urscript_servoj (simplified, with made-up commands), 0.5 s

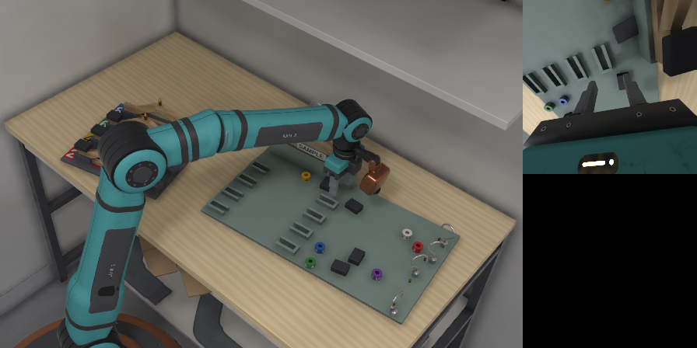R joints 36 12 92 1 76 69, 644 -414 91, 0 1 -100, 97 -25 0, 47. Camera -612 -798 1376, 65 32 -69, 46 -89 3
servoj([0.6205, 0.2142, 1.6085, 0.0105, 1.3179, 1.1988])
rq_move(146)

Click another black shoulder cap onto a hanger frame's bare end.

servoj([0.6522, 0.2836, 1.5625, 0.0021, 1.2865, 1.1980])
